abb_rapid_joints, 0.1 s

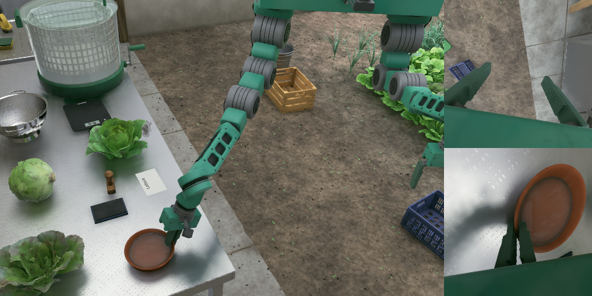R joints 21 39 27 21 142 82 106, 645 -543 14, 20 -32 -92, 49 -78 38, 8. L joints 0 6 89 19 117 152 117, 534 236 221, 0 0 -100, 0 -100 0, 104. Torso joints 369. Base. Camera 1423 -388 1040, -78 0 -63, -3 100 4
T_ROB_R: MoveAbsJ [21.0,39.2,26.9,20.9,142.2,82.2,106.2], vmax, fine, tool0;
T_ROB_R: g_MoveTo 7.6;
T_ROB_L: MoveAbsJ [-0.1,6.4,88.8,19.0,116.7,151.7,116.8], vmax, fine, tool0;
T_ROB_L: g_MoveTo 104.0;
Set_torso [369.1];
Set_base [0.0,0.0,0.0];

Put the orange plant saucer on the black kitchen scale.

T_ROB_R: MoveAbsJ [21.0,38.9,27.2,21.3,141.8,81.6,106.7], vmax, fine, tool0;
T_ROB_R: g_MoveTo 0.4;
T_ROB_L: MoveAbsJ [-0.1,6.6,88.6,19.1,116.9,151.6,116.9], vmax, fine, tool0;
Set_base [0.0,0.1,0.0];
